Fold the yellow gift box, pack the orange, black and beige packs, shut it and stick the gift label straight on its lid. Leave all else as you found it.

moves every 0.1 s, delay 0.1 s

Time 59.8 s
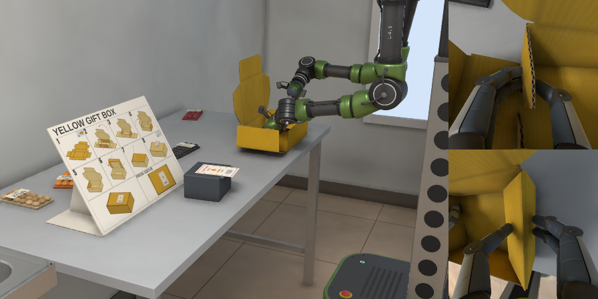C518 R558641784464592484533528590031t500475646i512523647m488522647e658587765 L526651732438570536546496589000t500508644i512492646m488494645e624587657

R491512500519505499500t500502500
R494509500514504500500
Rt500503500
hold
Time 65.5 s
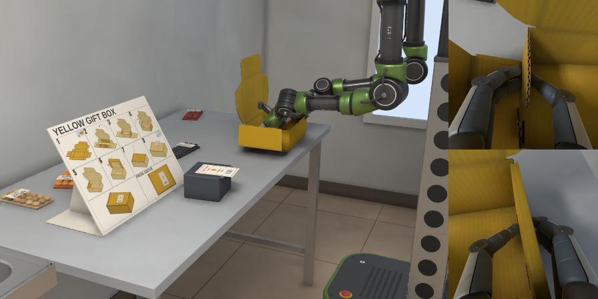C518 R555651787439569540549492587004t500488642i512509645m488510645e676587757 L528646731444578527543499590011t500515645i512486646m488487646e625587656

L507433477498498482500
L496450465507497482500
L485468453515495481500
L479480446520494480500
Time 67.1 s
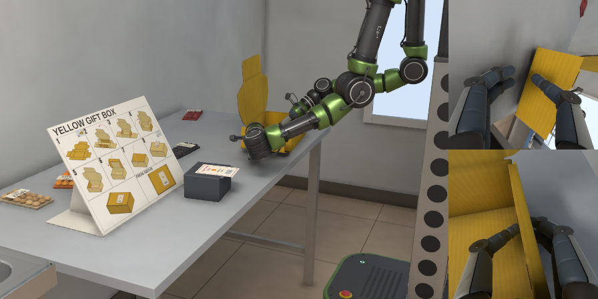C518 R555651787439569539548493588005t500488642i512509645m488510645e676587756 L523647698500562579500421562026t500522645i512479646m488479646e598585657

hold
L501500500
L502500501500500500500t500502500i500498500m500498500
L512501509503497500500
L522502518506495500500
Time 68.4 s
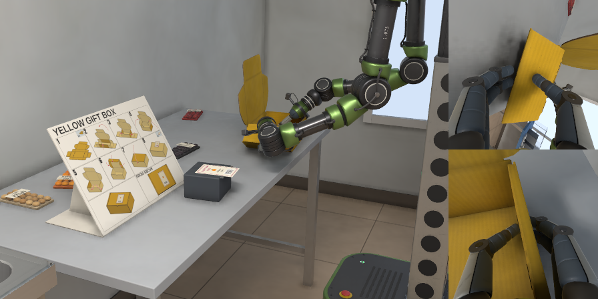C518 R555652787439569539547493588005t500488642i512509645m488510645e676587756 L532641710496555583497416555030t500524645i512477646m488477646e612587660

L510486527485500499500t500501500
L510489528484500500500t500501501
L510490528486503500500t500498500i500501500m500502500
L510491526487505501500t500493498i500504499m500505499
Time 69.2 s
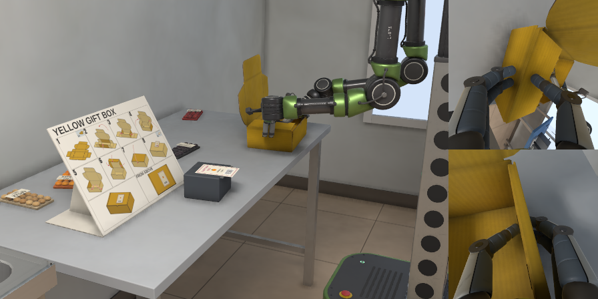C518 R555652787439569539547493588005t500488642i512509645m488510645e676587756 L537635724499577564504436577025t500521644i512480645m488478646e620587660

L498507509487513513500t500500501i500500501m500502500
L498508508487512512500i500499501m500500501
L498508507488511512500t500502501
L498508506488510511500i500499500m500499500
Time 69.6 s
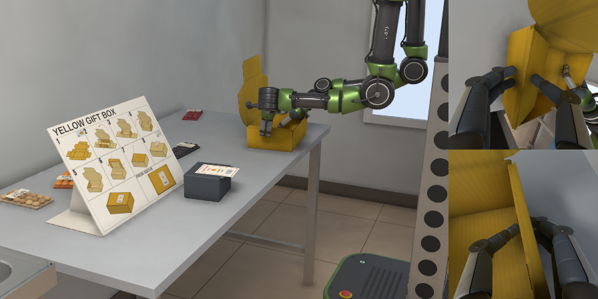C518 R555652787439569539548493588005t500488642i512509645m488510645e676587756 L536637727497585552524450583024t500521645i512480646m488480646e616587661

L498508506488510511500i500499500
L498508506488509511500
L497510506488505512500i500499500
L496512506487500513500m500499500
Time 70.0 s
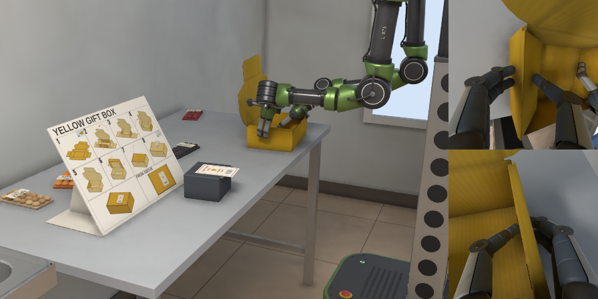C518 R555652787439569539548493588005t500488642i512509645m488510645e676587756 L535640729491591541539465585027t500523645i512479646m488479646e614587662

L495513506486497514500
L495512506487495514500
L496508504491496510500
L497504502495498506500t500501500i500498500m500499500
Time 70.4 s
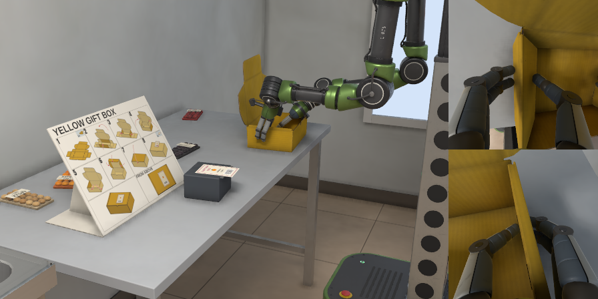C518 R555652787439569539548493588005t500488642i512509645m488510645e676587756 L534644731478594527541484590028t500523646i512479646m488478646e616587662

hold
Ri500494498m500492497 Li500499500
hold
hold
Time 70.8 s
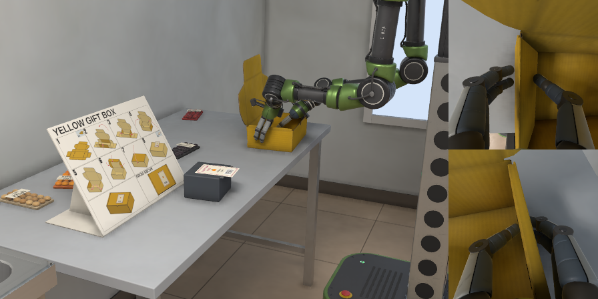C518 R555652787439569539548493588005t500488642i512509645m488510645e676587756 L533645731473593523541490591031t500525646i512477646m488477646e616587661

L500501499501499506500i500505500m500504500
L500502499501498512500
L499503498502497517500i500505500
L499504497502497519500i500499500m500504501
L498504497502497520500t500499500i500499500m500504501
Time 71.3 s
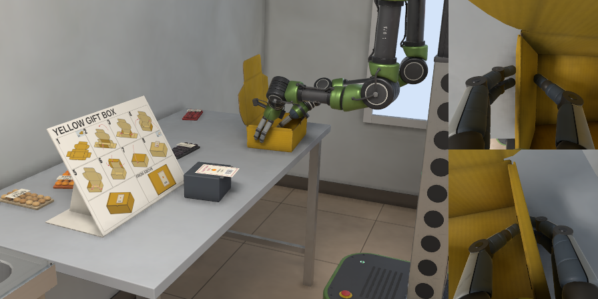C518 R555652787439569539548493588005t500488642i512509645m488510645e676587756 L532645731464590523540493591028t500526646i512481647m488481646e620587659

L497505497502496520500t500499500m500505500
L497505497503496520500m500506500
L497505497503497519500t500499500m500506500
L498504497502498515500t500493498i500504499m500503499
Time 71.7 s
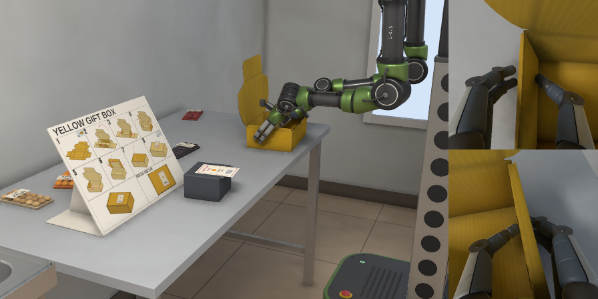C518 R555652787439569539548493587005t500488642i512509645m488510645e676587757 L531646731445580524538498593028t500528646i512480647m488485647e626587655

L498504498t500483495i500511497m500508496
Lt500474490i500517494m500513493
Lt500474490i500515494m500514493
L499501498501500501500m500515494
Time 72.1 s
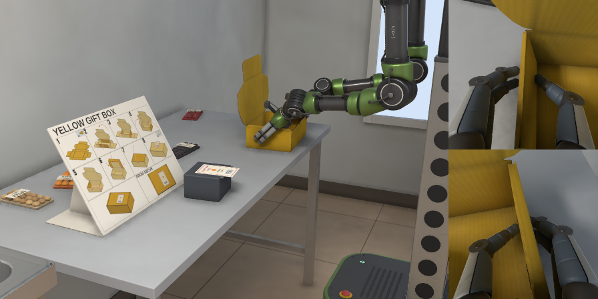C518 R555652787439569540548492587004t500487642i512509645m488510645e676587757 L530647730435572524536501593019t500524645i512488645m488488646e629586653

Li500510496
Lt500479492
Lm500513495
hold
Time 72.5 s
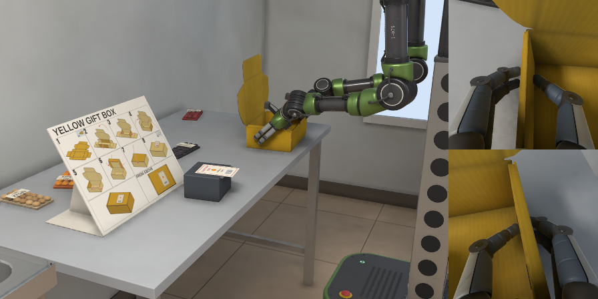C518 R555651787439569540548492587004t500487642i512509645m488510645e676587757 L530647730434571525537501593016t500522644i512489644m488490645e629586653

hold
L500503499502501501500t500481493i500508497m500511496
L500506499504502502500i500507497
L500508499503501503500t500482494i500507498
L501510499t500483494m500510497
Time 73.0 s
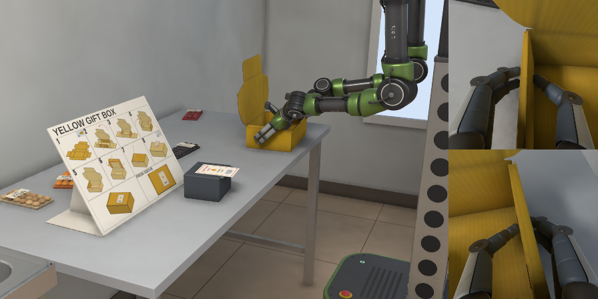C518 R555651787439569540548492587005t500487642i512509645m488510645e676587757 L530648730434570526538501593015t500522644i512489644m488490645e630586653

L501512500500498502500
L501514500499498502500t500486495
L501516500498497502500t500485495i500507498m500512496
L501517500i500507498
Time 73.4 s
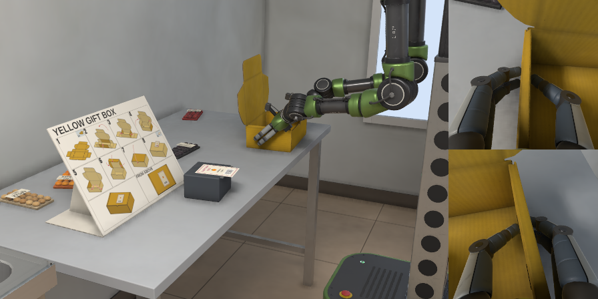C518 R555651787439569540548492587005t500487642i512509645m488510645e676587757 L530648730433569526537501593010t500518643i512490644m488491645e629586653

L501518501499498503500t500488495i500507498m500511496
Rt500506499 L502518501t500489496i500507498m500511496
L502518502
Ri500493498
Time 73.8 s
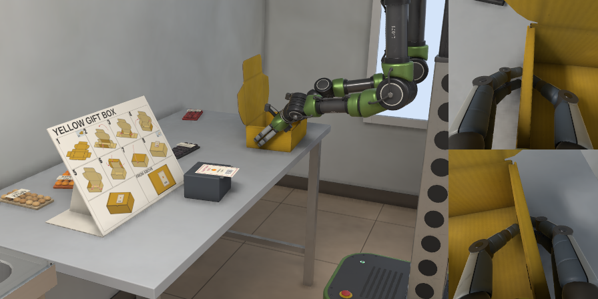C518 R555651787439569540548492587005t500487642i512509645m488510645e676587757 L530650730433571522534503594005t500514642i512492644m488492645e629586653

Rt500507498m500491497 L501516501
hold
hold
hold
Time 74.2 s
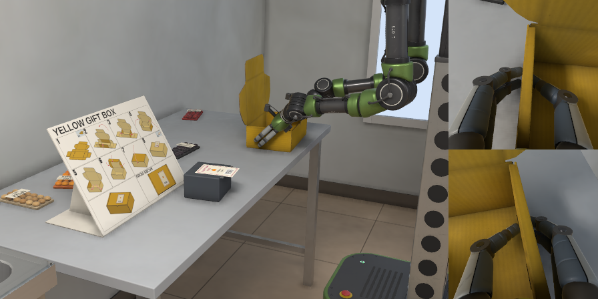C518 R555651787439569540548492587004t500488643i512509646m488510646e676587757 L530650730433571522534503594004t500514643i512492644m488492645e628586653

Lt500494498i500504499m500506498
L501515502t500499500i500501500m500501500
L501514502t500501500i500499500m500499500
L501512502t500503500i500497500m500497500
L500508502t500504500i500496500m500496500
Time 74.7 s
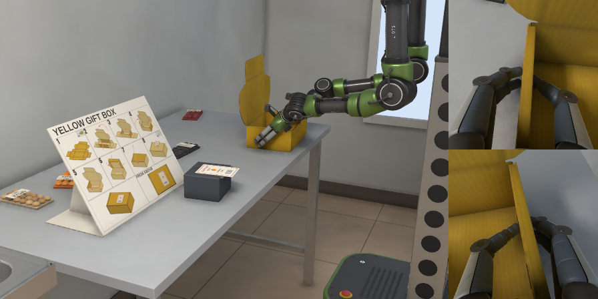C518 R555651787439569540548492587004t500488643i512509646m488510646e676587757 L530650730434572521534503594007t500515643i512491644m488491645e628587653

L500503502t500509501i500489501m500487501
L501496502501499505500t500510502i500487502m500486501
L503487502500499503500t500507502i500489502m500488501
L511477499501501500500i500493501
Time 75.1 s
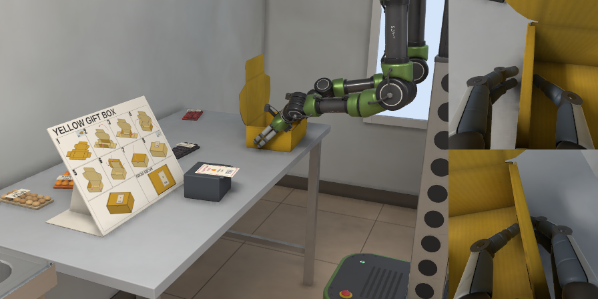C518 R555651787439569540548492587004t500488643i512509646m488510646e676587757 L530650729434572521534503594025t500523644i512482645m488481646e629587653

L519466493503503498500
L525457486504504501500t500501500i500497500
L525451482506504506500m500499500
L515452479508508512500
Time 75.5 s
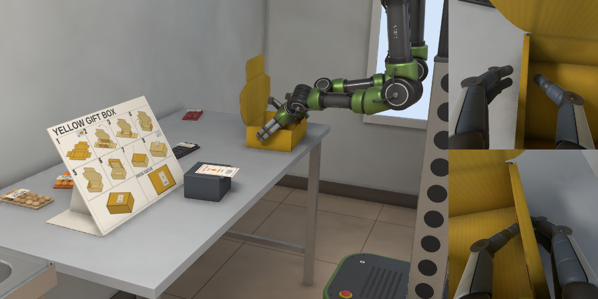C518 R555651787439569539548493587004t500488643i512509646m488510646e676587756 L535641728435572524536501593034t500526645i512475646m488475647e634585649

L502455478510512516500
L488460477512517519500
L479462478514520521500
L474463478515522523500
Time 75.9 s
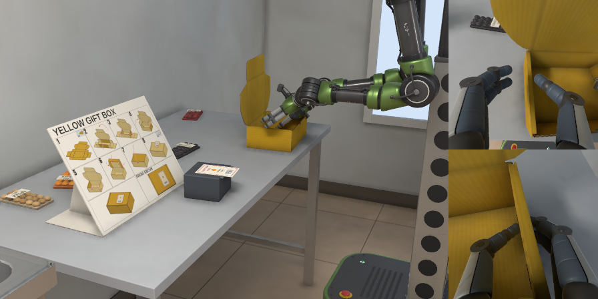C518 R555651787439569539548493587004t500488643i512509646m488510646e676587756 L537627722429560538546498589036t500527645i512474646m488474647e645582647

L472465479516522523500
L469471486513519520500
L466481496510514515500
L463492508506509509500
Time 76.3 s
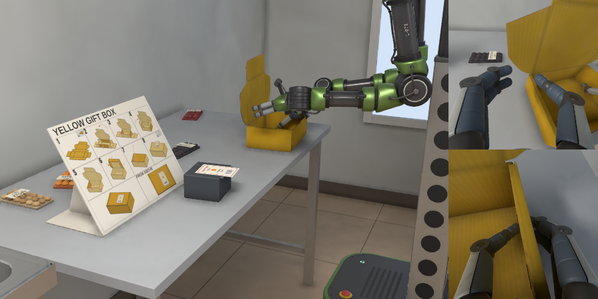C518 R555651787439569539548493587004t500488643i512509646m488510646e676587756 L529615716430535562566498575036t500527645i512474646m488474647e641585658

L464500516503504505500
L473502516
hold
L495501504
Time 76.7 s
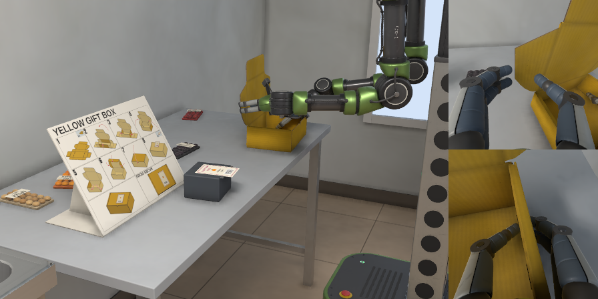C518 R555651787439569539548493588004t500488643i512509646m488510646e676587756 L517614719432526569571500570036t500527645i512474646m488474647e627587660

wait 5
L502500500
hold
hold
hold
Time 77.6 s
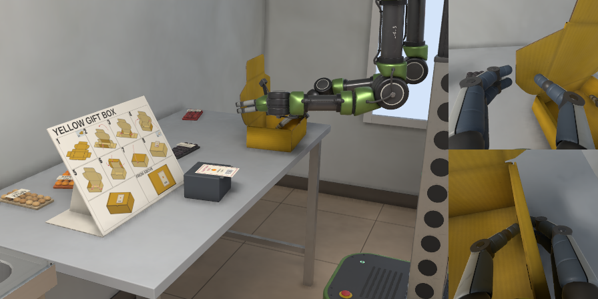C518 R555651787439569539548493588004t500488643i512509646m488510646e676587756 L516614720432526569571500570036t500527645i512474646m488474647e626587660

L494499510t500502500i500498500m500498500
L488499519500501500500
L490499522500503500500
L498499519500505500500
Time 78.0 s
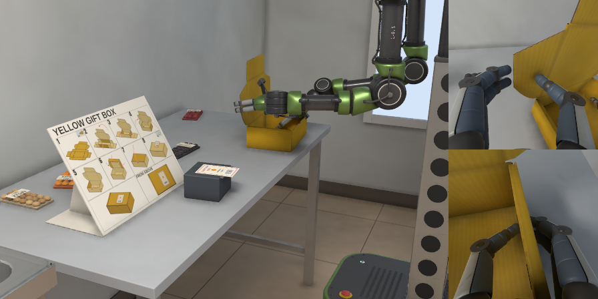C518 R555651787439569539548493587004t500488643i512509646m488510646e676587757 L514614724433526569572500570039t500529645i512472646m488473647e624587660

Rt500507497i500492497 L505499511500500500500
L509499505500494500500
L510499501500488500500
L510499500500485500500
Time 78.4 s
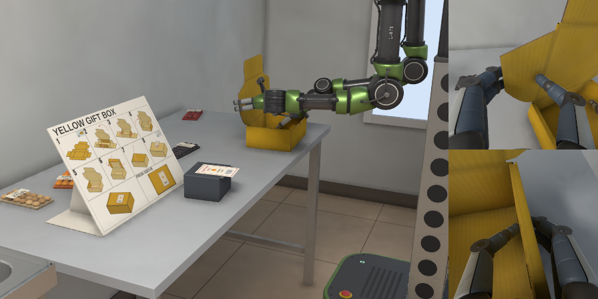C518 R555651787439569539548492587004t500488643i512509646m488510646e676587756 L514614727432526568571500571040t500529645i512472646m488472647e623587660

L510499500500484500500
L510499500500484500500
L511499500500484500500
L513499500500485500500m500502500
